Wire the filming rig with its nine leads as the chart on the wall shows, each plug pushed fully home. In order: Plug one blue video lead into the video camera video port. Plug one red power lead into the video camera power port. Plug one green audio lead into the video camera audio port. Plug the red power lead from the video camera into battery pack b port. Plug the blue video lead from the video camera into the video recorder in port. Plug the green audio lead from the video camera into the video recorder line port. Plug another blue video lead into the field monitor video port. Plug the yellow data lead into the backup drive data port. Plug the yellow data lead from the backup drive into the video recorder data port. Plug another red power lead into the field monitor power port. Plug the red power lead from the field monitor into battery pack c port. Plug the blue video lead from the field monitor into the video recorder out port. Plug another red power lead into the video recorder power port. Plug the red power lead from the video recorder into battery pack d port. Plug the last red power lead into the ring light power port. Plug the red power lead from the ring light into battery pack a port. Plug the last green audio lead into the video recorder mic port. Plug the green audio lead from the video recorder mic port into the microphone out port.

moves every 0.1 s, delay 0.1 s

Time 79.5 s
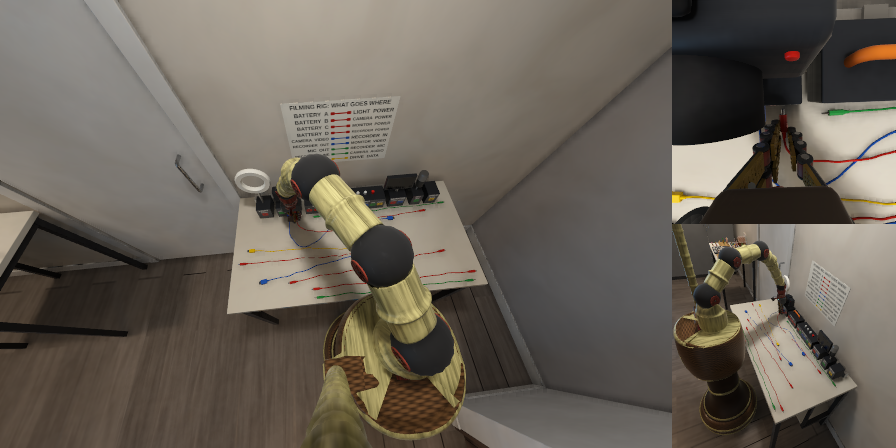C561 R451749394499599510599500511011e491599332 E494561

R500498505
R500498506
R501497506
R500496507
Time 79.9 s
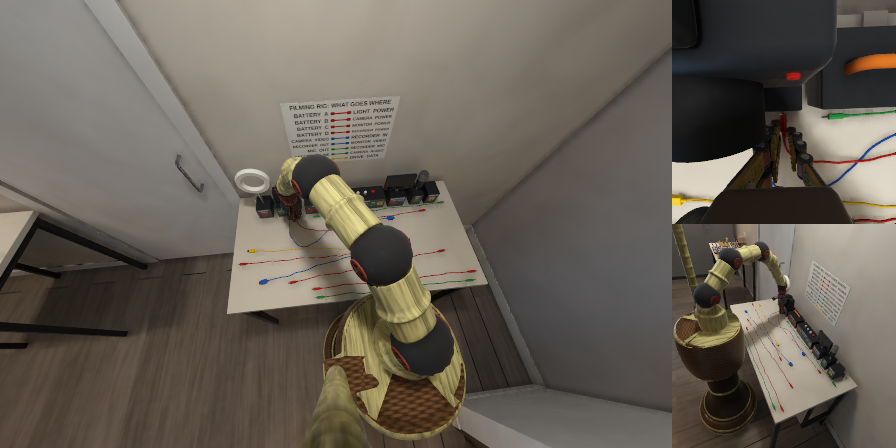C561 R450749396500600509599499511011e491600333 E494561

R500495507
R500495508
R500495508
R500495508
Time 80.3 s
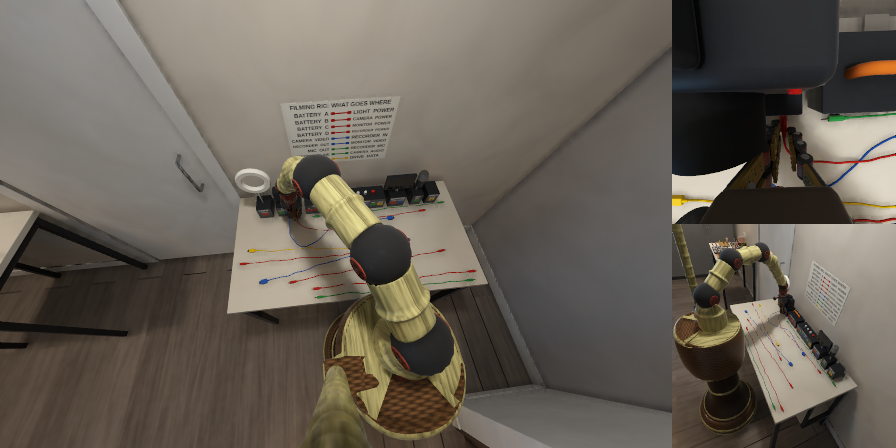C561 R451749398500600508599499512011e492601334 E494561

R500495508
R500495508
R500495506
hold
